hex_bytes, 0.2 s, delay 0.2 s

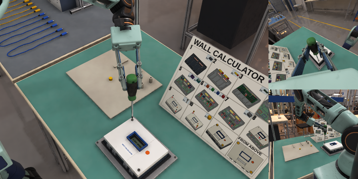R -10 560 556, 12 47 -87, -99 -1 -14, 32. Base. Camera 790, 0 73 68, 100 0 0

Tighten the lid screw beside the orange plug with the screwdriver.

800800800800800800FFF800800800
